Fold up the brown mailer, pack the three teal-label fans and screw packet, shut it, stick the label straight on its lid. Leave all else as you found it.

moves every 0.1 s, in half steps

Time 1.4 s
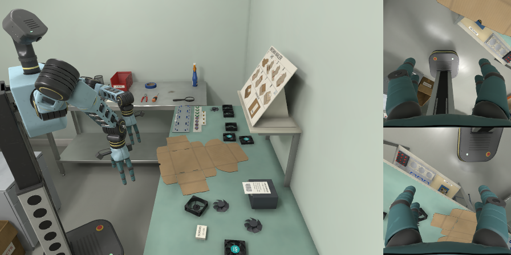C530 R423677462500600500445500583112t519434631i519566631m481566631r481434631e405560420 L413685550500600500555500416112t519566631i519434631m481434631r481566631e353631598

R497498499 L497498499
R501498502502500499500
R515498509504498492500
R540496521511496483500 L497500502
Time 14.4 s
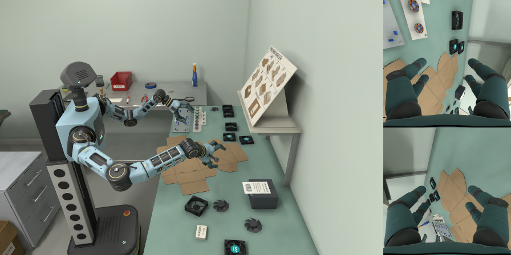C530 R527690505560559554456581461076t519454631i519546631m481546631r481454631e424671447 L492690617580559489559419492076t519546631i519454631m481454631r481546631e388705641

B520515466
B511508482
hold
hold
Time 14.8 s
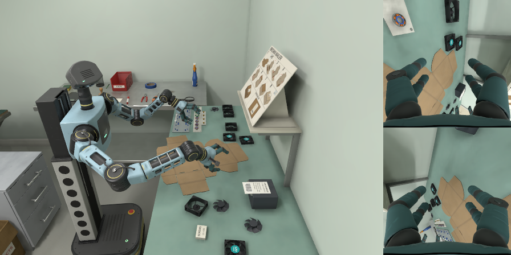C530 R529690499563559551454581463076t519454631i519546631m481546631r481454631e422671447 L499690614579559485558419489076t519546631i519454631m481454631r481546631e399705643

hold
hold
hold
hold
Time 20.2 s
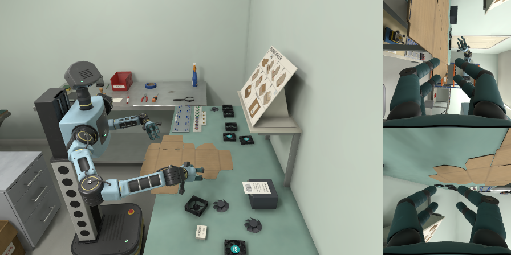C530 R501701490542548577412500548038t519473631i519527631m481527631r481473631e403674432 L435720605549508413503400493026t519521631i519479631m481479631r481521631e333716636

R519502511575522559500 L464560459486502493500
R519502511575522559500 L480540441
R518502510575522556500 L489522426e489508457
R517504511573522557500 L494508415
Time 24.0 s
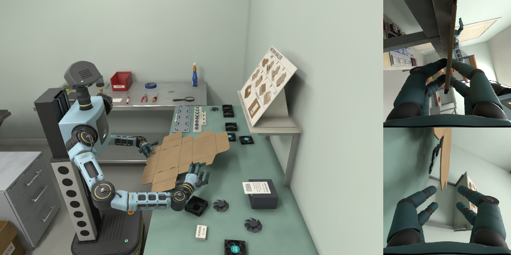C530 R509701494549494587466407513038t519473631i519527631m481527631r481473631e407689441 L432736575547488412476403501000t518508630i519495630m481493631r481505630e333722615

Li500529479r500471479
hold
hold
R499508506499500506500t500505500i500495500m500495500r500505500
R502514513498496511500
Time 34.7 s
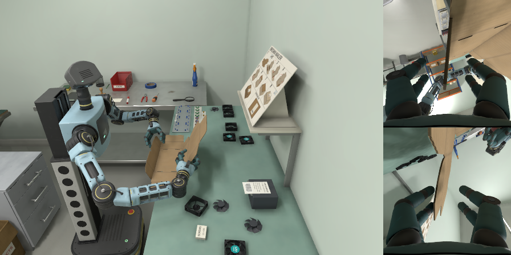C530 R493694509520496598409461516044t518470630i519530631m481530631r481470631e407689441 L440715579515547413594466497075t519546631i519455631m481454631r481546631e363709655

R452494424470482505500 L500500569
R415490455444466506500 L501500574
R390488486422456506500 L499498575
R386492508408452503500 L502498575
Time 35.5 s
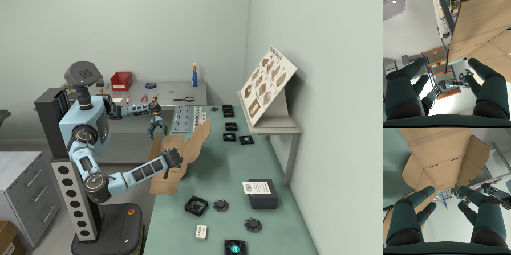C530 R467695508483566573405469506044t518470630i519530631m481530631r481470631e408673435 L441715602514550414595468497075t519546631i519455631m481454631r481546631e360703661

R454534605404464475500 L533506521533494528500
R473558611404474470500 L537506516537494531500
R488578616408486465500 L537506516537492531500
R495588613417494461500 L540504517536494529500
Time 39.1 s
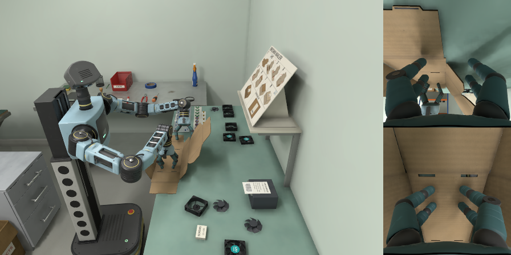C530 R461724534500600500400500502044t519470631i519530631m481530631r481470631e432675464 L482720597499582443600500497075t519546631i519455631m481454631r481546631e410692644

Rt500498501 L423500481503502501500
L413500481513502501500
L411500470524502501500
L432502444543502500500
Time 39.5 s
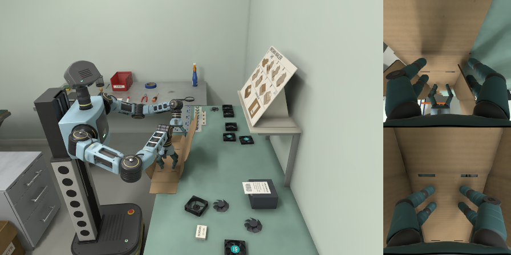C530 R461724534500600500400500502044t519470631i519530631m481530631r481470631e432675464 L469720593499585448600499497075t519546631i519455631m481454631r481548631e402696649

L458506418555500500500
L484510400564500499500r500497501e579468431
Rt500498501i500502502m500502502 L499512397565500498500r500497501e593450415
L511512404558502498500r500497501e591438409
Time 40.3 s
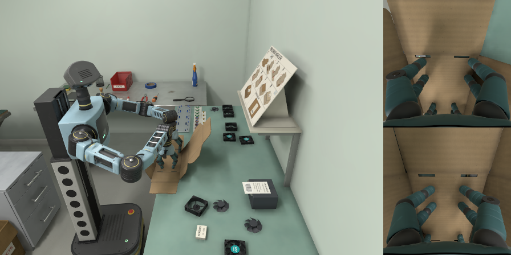C530 R461724534500600500400500502043t519470631i519530632m481530631r481470631e432675465 L465723571500600497600500497075t519546631i519455631m481454631r481543632e420684632

L484496585453500502500
L484492611436500504500r500503499
L487488626426500503500
L480488630430500503500r500502500
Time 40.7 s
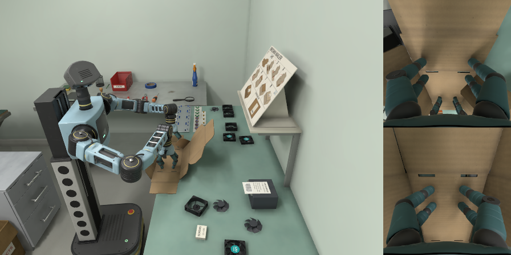C530 R461724534500600500400500502044t519470631i519530631m481530631r481470631e432675464 L462722586498594467600501496075t519546631i519454631m481454631r481546631e406688651

L470490625441500501500
Ri500503501 L457492602462500501500
L450494574
L443496540
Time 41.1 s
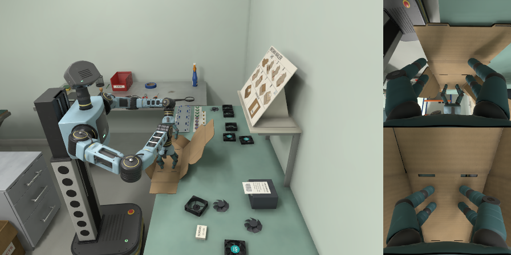C530 R461724534500600500400500502044t519469631i519530631m481530631r481470631e432675464 L456720603498582443600499496075t519546631i519454631m481454631r481547631e389686665

Rt501498500 L438500515
L443502487
L455502465
Rt500499500 L485502452
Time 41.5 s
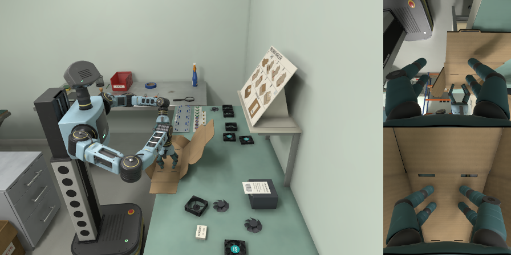C530 R461724534500600500400500502045t519469631i519530631m481530631r481470631e432675464 L447720603498582443600499496075t519546631i519454631m481454631r481547631e381683670

L515502450
L546502458
Rt499500500m500504500 L566500466502500499500
Rt499500501i500503501 L581498466513500498500
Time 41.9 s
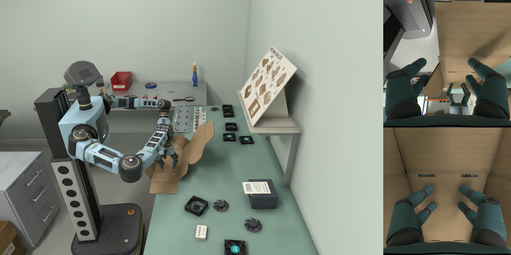C530 R462724534500600500400500502045t519469631i519530631m481530631r481470631e432675464 L452720596498582443600500496075t519546631i519455631m481454631r481547631e388687665

Rt499501501m500503501 L583498459528500498500
Rm500503501 L562502435544500497500m500501500
Rr500499500 L534506413558498498500
Ri500502501 L508510399566498495500m500503500
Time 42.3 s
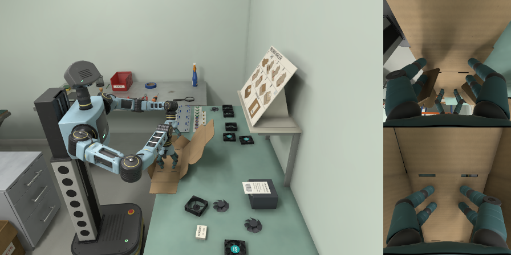C530 R462724534501600500400501502045t519469631i519531631m481531631r481471631e432675464 L462721588497592460600501495075t519546631i519455631m481452631r481547631e404688654

L492512397568498494500m500503500
Rt500501500 L485512405560498494500m500503500
Rm500502501r500498501 L482510418547498495500r500499500e562476409
L489506457525498498500m500500501e534474456
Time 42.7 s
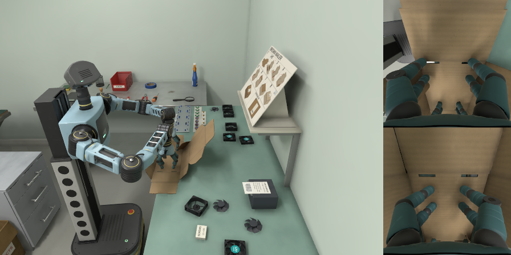C530 R462724534500600500400500502045t519469631i519531631m481531631r481470631e432675464 L461723573499600493600500496075t519546631i519454631m481456631r481546631e418685637

L501502502502500499500
L514498553481500500500m500498500
Ri500501501 L521496587471500500500
Rt500502500 L518494596472500502500m500497500r500501500
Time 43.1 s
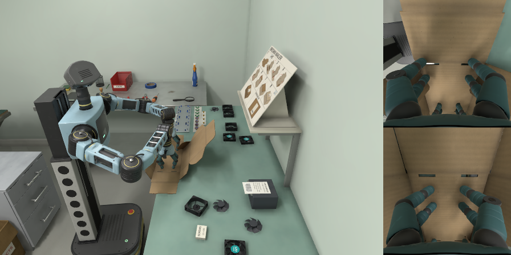C530 R462724534500600500400500502045t519469631i519531631m481531631r481470631e432675464 L462722578500599489600500496075t519546631i519454631m481456631r481545631e416683642

L511492586478500500500
L505492559
Rm500501501
Rm500501501 L502498511498500501500
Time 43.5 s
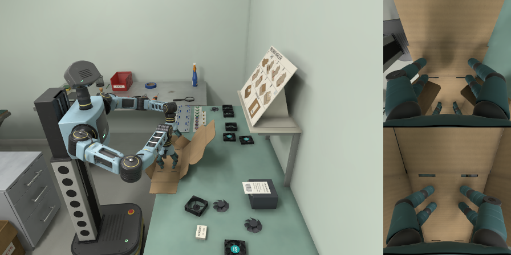C530 R462724534500600500400500502045t519469631i519531631m481531631r481470631e432675464 L463721589500598480600499496075t519546631i519454631m481454631r481546631e409682651

Rm500501502r500497501
L502502499
Rt500503500
hold
hold
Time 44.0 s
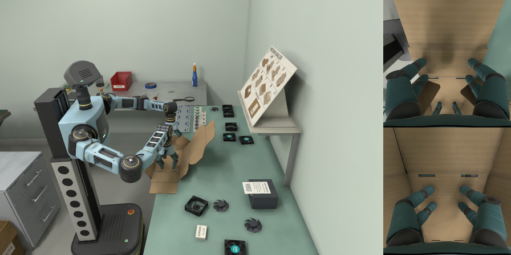C530 R462724534500600500400500502045t519469631i519530631m481530631r481470631e432675464 L463721589500598479600500496075t519546631i519454631m481453631r481546631e409682651

Ri500501501r500497500
L500502500
hold
Rt500504500i500500501m500501501
L502502499
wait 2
R496522498t500490500i500514501m500515501r500485500 L500476507504500499500t500489500i500513500m500511500r500488500
R497516495t500484500i500521500m500521500r500478499 L502448513512500500500
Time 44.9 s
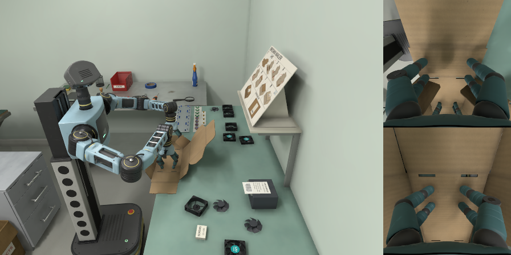C530 R462724534500600500400500502048t519467631i519531631m481531631r481464631e432675464 L463720590500598480600500496065t519540631i519460631m481458632r481541631e409682651

R496508493500502500500t500481500i500524500m500524500r500477499 L501412516519500500500t500489500i500512500m500511500r500488500
R493502490t500484499i500525499m500526499r500486499 L499390506526500500500t500495500i500505500m500510500r500495500e538424485
R492494488t499489499i500520498m500522498r500499500 L496390472528500498500t500495500i500504500m500505500r500495500e550406467
R495486484503502498500t500497500i500504499m500506499 L493408435526500500500t500499500i500501500m500501500r500499500e559392444
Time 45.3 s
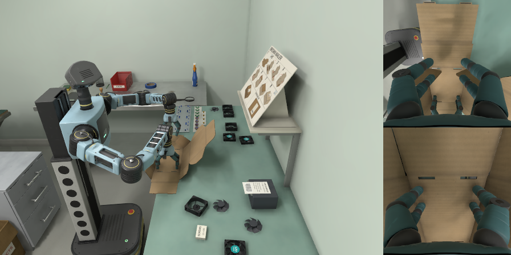C530 R461724533500600500400500503092t518448631i519556631m481556631r481448631e432675463 L464704589500600493600499496048t519532631i519468631m481468632r481533631e414672649

R495482467513502498500t500515501i500478501m500476500r500521501 L493442402519500500500t500491498i500513498m500511497r500487498e556404429
R495486446528500498500t500531498i500454496m500451494r500540496 L492476386t500499500i500501500m500502500r500499500e551432418
R495490427537500497500t500502500i500495500m500496500r500501500 L493520392t500491498i500512497m500514497r500487497
R494494418544500497500 L494558411t500503501i500496501m500497501r500503501
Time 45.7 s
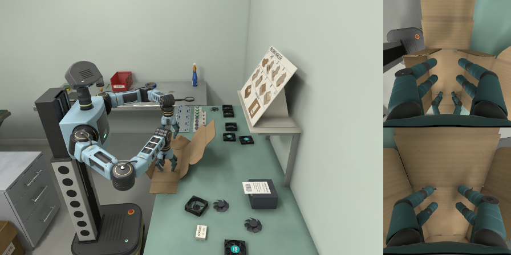C530 R461721525501599515400500504052t518464631i519532631m481530631r481468631e426675453 L463701572500600501600500496034t519526630i519476630m481476630r481525630e423660637

R493494416544500497500 L496582443
R495496417544500497500 L496590469r500506501
R501494418542500499500 L498590489
R508496421539500498500 L498584497
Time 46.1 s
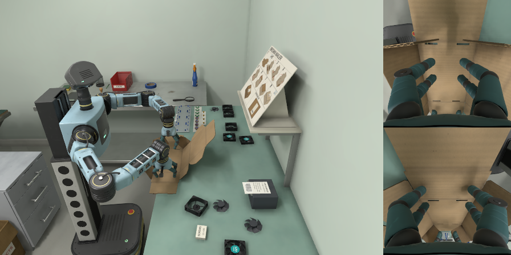C530 R461721512501592539400500503075t518454631i519545631m481546631r481454631e409673436 L463715566500600500600500496044t519530631i519470631m481470631r481530631e425665632

R515496421533500500500 L498572501
R522496424528500498500 L497560502
R532494429523500499500 L497544502
R541494439518500498500 L497532502
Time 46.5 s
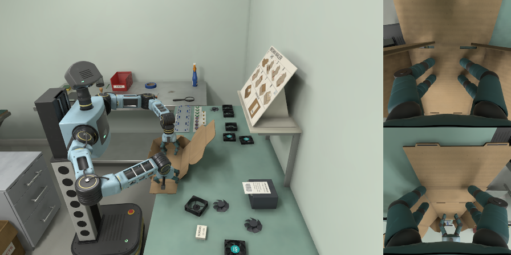C530 R465720500502585553400500503076t518454631i519546631m481546631r481454631e400670430 L463724566500600500600500496044t519530631i519470631m481470631r481530631e424670633

R541494454513500498500 L498524501
R538496467 L498528501
R526498481504500499500 Lt500499500m500499500
hold
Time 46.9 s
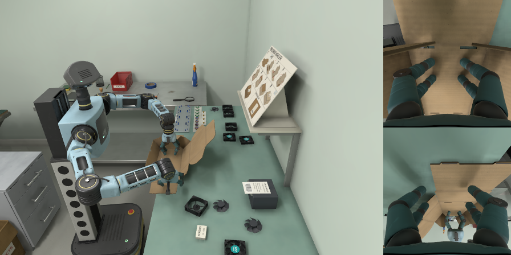C530 R470719494502582557400500503076t518454631i519546631m481546631r481454631e400671430 L463724566501600500600499496044t519531631i519470631m481470630r481530631e424670632

Lt499499500
Li500499501
Lr500501501
Lm500499501
hold
Lm500499502
R504500502
Lt500499501i500499502r500502501
hold
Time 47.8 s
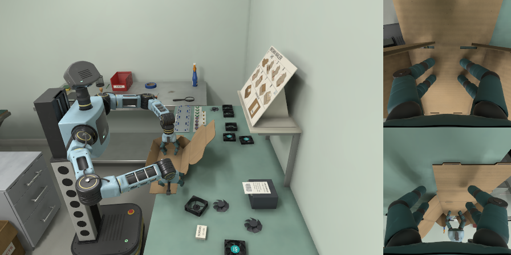C530 R471719494502582558400501503076t518454631i519546631m481546631r481454631e401671430 L463724566500600500600500496044t518530631i519470631m481470631r481530631e424670632

Lr500502501
hold
Li500498501
hold
R508502502
R522504500
R538506504
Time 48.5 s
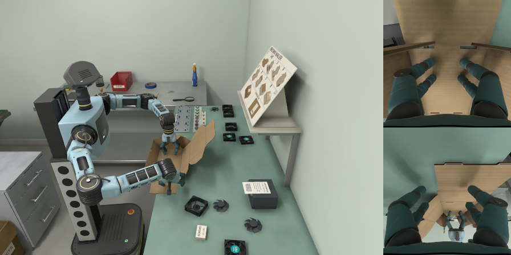C530 R472719494502582558400501503076t518454631i519546631m481546631r481454631e402672431 L463724566500600500600500496044t518530631i519470631m481470631r481530631e424670632

R553506508e545510528 Lr500503501
R559506521
R552504535
R530504545
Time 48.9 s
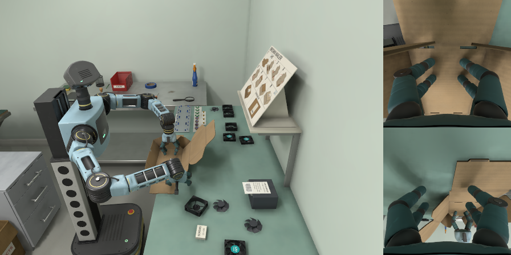C530 R480720497502582558400500503076t518454631i519546631m481546631r481454631e409674436 L463724566500600500600500496044t518530631i519470631m481470631r481530631e424670632

R500502548
R470502541 Lt500499500i500498501
R445500534
R429500527497502499500
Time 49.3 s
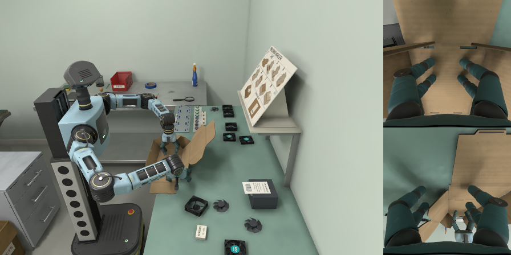C530 R478720504503582557400501503076t518454631i519546631m481546631r481454631e409674436 L463724566500600500600500496044t519530631i519470631m481470631r481529631e424670632

R418500525491502501500 Li500497501r500504501
R417500533481500503500
R425500547469498504500
R446504567456498505500r500502500
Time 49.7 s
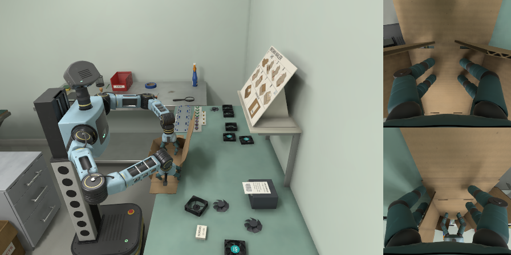C530 R465720508503587550400501504076t518454631i519546631m481546631r481452631e405672433 L463724566500600500600500496044t519530631i519470631m481470631r481529631e424670632

R471508586443498504500 Lm500498501
R496510596437500503500r500504500
R513510597439500502500
R521510587448500501500 Lr500505500
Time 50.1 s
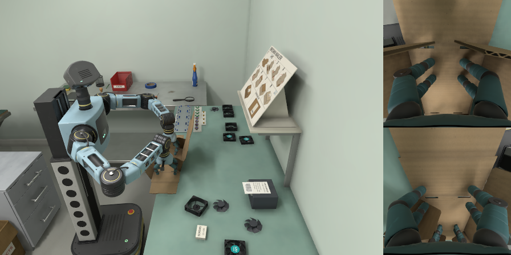C530 R461722521500598520400500504076t518454631i519546631m481546631r481455631e421674446 L463724566500600500600500496044t519530631i519470631m481470631r481529631e424670632

R524508573458498501500
R515506541477500501500 L498528501
R497502499499500498500 Lr500504501
R484498453525500498500r500498501
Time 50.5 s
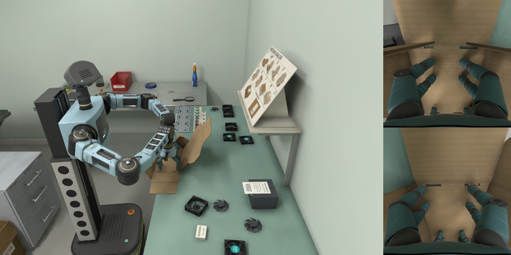C530 R464723529500600504400500504076t518454631i519546631m481546631r481456631e430674459 L463724566500600500600500496044t519530631i519470631m481470631r481532631e424670632

R478496416548500497500
R476492391564498499500r500497500 Lr500502501
R475490378573498498500
R469488377567500496500 Li500497502
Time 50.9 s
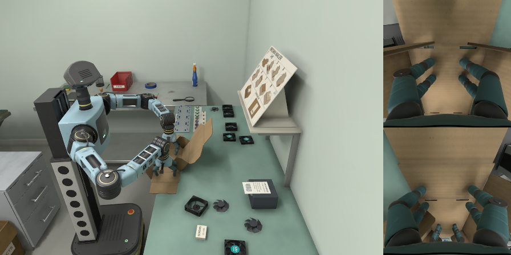C530 R460722515500594534400499503076t518454631i519546631m481546631r481454631e411674438 L463724566500600500600500496044t519530631i519470631m481470631r481531631e424670632

R463490383555502497500
R455492403538502496500 Lr500501501
R448494429
R442496459r500501500
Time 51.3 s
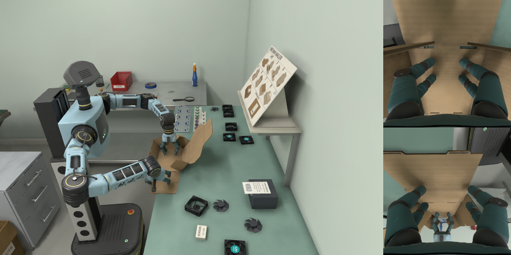C530 R453720498503582557400501504076t518454631i519546631m481546631r481453631e389665425 L463724566500600500600500496044t519530631i519470631m481470631r481532631e424670632

R437498489 Lr500500501
R445500515
R458502537
R484502549
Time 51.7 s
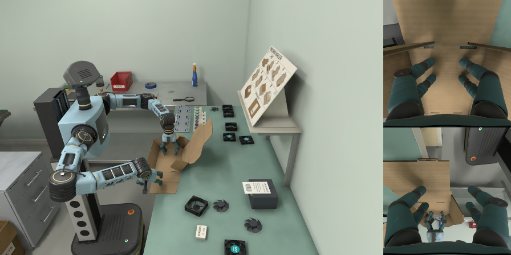C530 R443720498503582557400501504076t518454631i519546631m481546631r481454631e382659423 L463724566500600500600500496044t519530631i519470631m481470631r481532631e424670632

R516502549 Lr500499500
R544502541
R566502528
R577502526491500501500e575544527 Li500497501r500498500
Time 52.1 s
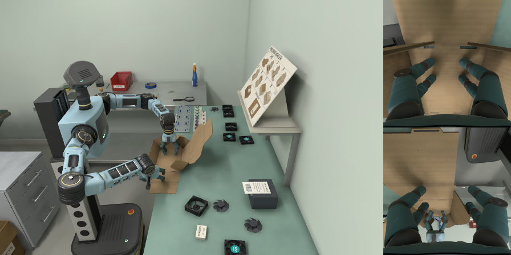C530 R448720505502582557400500504076t518454631i519546631m481546631r481454631e389665425 L463724566500600500600500496044t519530631i519470631m481470631r481532631e424670632

R581500533477500501500
R570500552461500502500m500499500
R548502576445500503500
R524508594436502501500m500497500 Lr500497501
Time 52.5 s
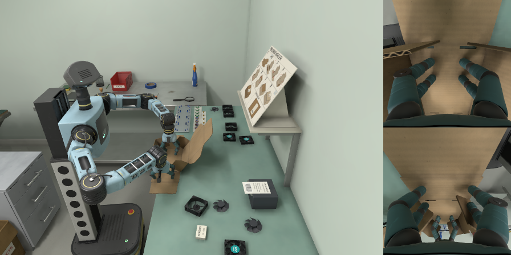C530 R459721512500590543400499502076t518454631i519546631m481548631r481454631e406672434 L463724566500600500600500496044t519530631i519470631m481470631r481531631e424670632

R509510602433502501500m500497500
R497510598438502497500m500497500 L497528502t500500501
R491510588448502498500
R491508559466502499500 Lt500501500
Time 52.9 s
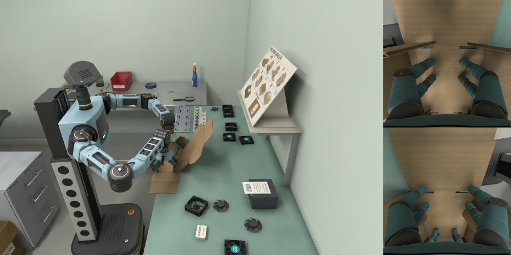C530 R459722526500600510400499503076t518454631i519546631m481544631r481454631e426675453 L463724566500600500600500496044t519529631i519469631m481469631r481531631e424670632

R498506518489502498500r500499500 Lt500501500m500500501
R506502470511500498500m500502501 Li500498501r500497500
R511498426525500498500 Lt500501500
R512494406529500500500
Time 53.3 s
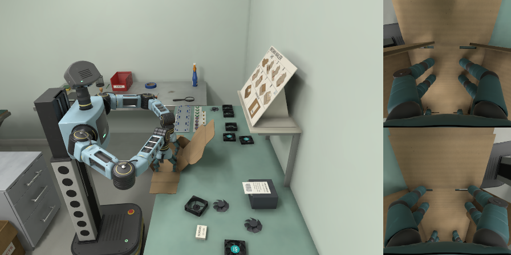C530 R460723525501600509400501504076t518454631i519546631m481544631r481454631e425675452 L463724566500600499600500496044t519530631i519469631m481469631r481531631e424670632

R506492407524500501500m500502500 Lt500502500i500498501
R501492430516500499500 Lr500496500
R499494458 Lm500500501
hold
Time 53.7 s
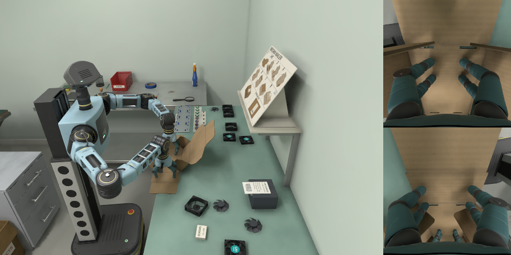C530 R460721512501598520400501504076t518454631i519546631m481546632r481454631e415673440 L463724566500600499600500496044t519530631i519470631m481470631r481531631e424670632

hold
Lt500502501i500498502r500495500
hold
hold
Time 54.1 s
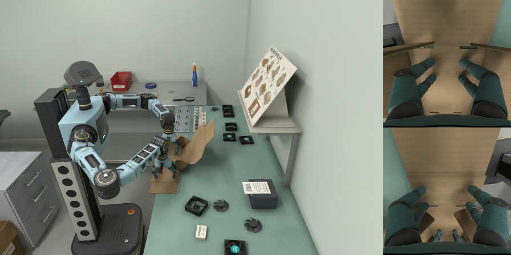C530 R460721512501598521400501504076t518454631i519546631m481546632r481454631e414673440 L463724566500600500600500496044t519530631i519470631m481470631r481531631e424670632

R502474499496500501500t500510500i500489500m500491500r500510500 Lm500500501
R502446496489500502500t500512500i500488500m500489500r500512500 Li500498501r500494500
R501410494482500502500t500511500i500488500m500489500r500512500
R501394494479506502500t500512500i500488500m500489500r500512500
